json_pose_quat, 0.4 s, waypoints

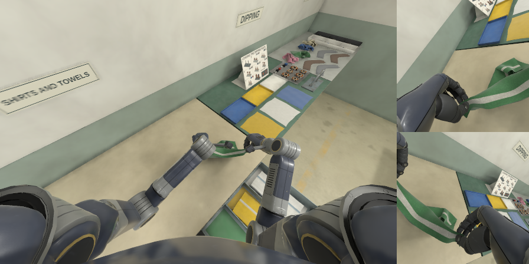R 433 -254 1033, 0 7 -100, 99 11 1, 1, tips 18 39 124, 21 56 125, 4 55 125, -13 50 122, -28 52 109. L 441 -28 1027, -1 0 -100, -100 -4 1, 2, tips 16 -42 122, 20 -59 125, 4 -59 125, -12 -54 122, -27 -57 109. Base. Head 0 54. Camera 106 -1 1641, 58 0 -81, 0 -100 0
{"right": {"position": [0.433, -0.254, 1.033], "rotation": [0.024, -0.667, -0.744, -0.027], "gripper": 0.001, "thumb": [0.018, 0.039, 0.124], "index": [0.021, 0.056, 0.125], "middle": [0.004, 0.055, 0.125], "ring": [-0.013, 0.050, 0.122], "little": [-0.028, 0.052, 0.109]}, "left": {"position": [0.441, -0.028, 1.027], "rotation": [0.002, 0.722, -0.692, -0.002], "gripper": 0.002, "thumb": [0.016, -0.042, 0.122], "index": [0.020, -0.059, 0.125], "middle": [0.004, -0.059, 0.125], "ring": [-0.012, -0.054, 0.122], "little": [-0.027, -0.057, 0.109]}, "base": [0.000, 0.000, 0.000], "head": [0.000, 0.950]}

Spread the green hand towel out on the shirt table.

{"right": {"position": [0.433, -0.253, 1.066], "rotation": [0.025, -0.667, -0.745, -0.028], "gripper": 0.000, "thumb": [0.017, 0.054, 0.117], "index": [0.020, 0.045, 0.121], "middle": [0.005, 0.052, 0.123]}, "left": {"position": [0.442, -0.028, 1.060], "gripper": 0.000, "thumb": [0.017, -0.053, 0.118], "index": [0.020, -0.050, 0.122], "middle": [0.004, -0.056, 0.123], "ring": [-0.012, -0.055, 0.122], "little": [-0.027, -0.058, 0.109]}, "head": [0.002, 0.950]}
